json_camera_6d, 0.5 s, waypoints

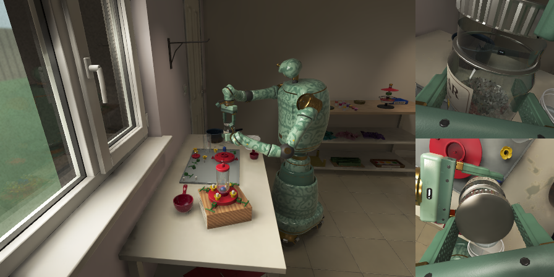R 146 -111 1602, 4 93 36, -64 -26 73, 72. L 148 -27 1645, -21 -14 97, 98 -11 19, 78. Base. Camera 1525, -4 -93 -37
{"right": {"position": [0.146, -0.111, 1.602], "rotation": [-0.770, 0.257, -0.584, -0.637, -0.255, 0.727], "gripper": 0.072}, "left": {"position": [0.148, -0.027, 1.645], "rotation": [-0.078, -0.984, -0.162, 0.975, -0.109, 0.193], "gripper": 0.078}, "base": [0.000, 0.000, 0.000]}

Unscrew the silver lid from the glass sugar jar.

{"right": {"position": [0.210, -0.141, 1.677], "rotation": [-0.986, 0.096, -0.135, -0.160, -0.351, 0.923], "gripper": 0.062}, "left": {"position": [0.148, -0.028, 1.645], "rotation": [-0.076, -0.983, -0.166, 0.975, -0.108, 0.194], "gripper": 0.068}, "base": [0.000, 0.000, 0.000]}
